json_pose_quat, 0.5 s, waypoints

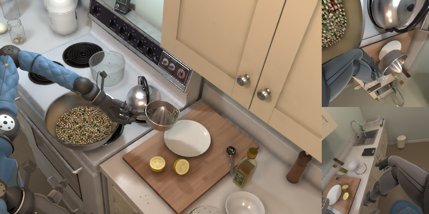R 387 -55 419, 36 70 -62, 68 -65 -33, 96, tips 17 -13 122, 29 106 124, 6 107 125, -18 107 121. L 481 453 197, 95 -31 7, -10 -6 99, 0, tips 18 -39 123, 24 -54 124, 6 -53 122, -13 -49 121. Camera 569 -510 1272, 1 68 -73, 100 5 6
{"right": {"position": [0.387, -0.055, 0.419], "rotation": [0.303, -0.851, -0.289, -0.316], "gripper": 0.096, "thumb": [0.017, -0.013, 0.122], "index": [0.029, 0.106, 0.124], "middle": [0.006, 0.107, 0.125], "ring": [-0.018, 0.107, 0.121]}, "left": {"position": [0.481, 0.453, 0.197], "rotation": [0.574, 0.567, 0.376, 0.456], "gripper": 0.000, "thumb": [0.018, -0.039, 0.123], "index": [0.024, -0.054, 0.124], "middle": [0.006, -0.053, 0.122], "ring": [-0.013, -0.049, 0.121]}}

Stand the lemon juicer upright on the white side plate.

{"right": {"position": [0.386, -0.054, 0.419], "rotation": [0.304, -0.851, -0.289, -0.316]}, "left": {"position": [0.605, 0.431, 0.141], "rotation": [0.529, 0.517, 0.408, 0.535], "thumb": [0.021, -0.061, 0.113], "index": [0.023, -0.038, 0.117], "middle": [0.006, -0.046, 0.119], "ring": [-0.013, -0.050, 0.121]}}
